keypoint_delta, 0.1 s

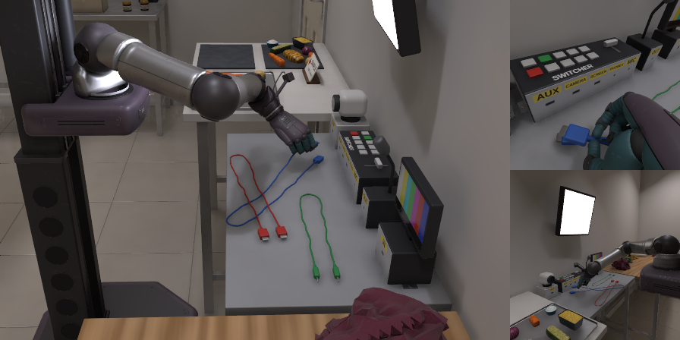R 155 672 1378, 38 88 29, 61 0 -79, 0, tips 18 36 106, 19 54 108, 6 44 67, -10 42 60, -21 40 54. Base. Camera 1518, 1 47 88, 100 -1 0

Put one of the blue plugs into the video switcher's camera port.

R500505499519500478512500464t500504498i501497499m500500500r500500500l500501500
